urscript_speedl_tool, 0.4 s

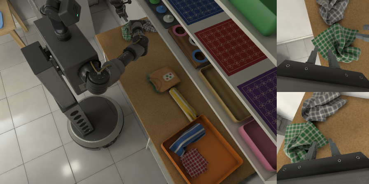R 44 1286 1139, 24 84 49, 86 5 -50, 38. L -65 1249 1279, 37 93 4, 1 4 -100, 33. Base. Camera 2175, 2 90 44, 100 -2 0

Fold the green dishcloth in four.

speedl(in_tool([-0.024, 0.006, 0.059, 0.00, 0.00, 0.00]), a=5) # right
rq_move(168) # right
speedl(in_tool([0.000, 0.000, 0.000, 0.00, 0.00, 0.00]), a=5) # left
rq_move(179) # left
set_base([0.000, 0.000, 0.000])
